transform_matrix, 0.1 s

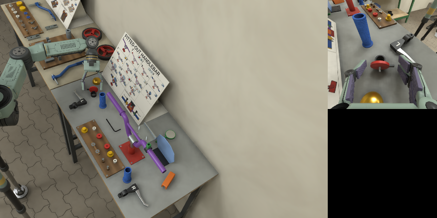R 677 110 34, -36 -68 -65, -89 46 0, 80. Base. Camera 250 -908 1263, 44 45 -78, 82 -56 14
matrix: -0.298 -0.886 -0.356 0.677 -0.573 0.464 -0.676 0.110 0.764 0.003 -0.646 0.034; gripper: 0.080
base: 0.000 0.000 0.000

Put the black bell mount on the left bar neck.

matrix: -0.300 -0.884 -0.359 0.677 -0.571 0.468 -0.674 0.111 0.764 0.002 -0.645 0.034
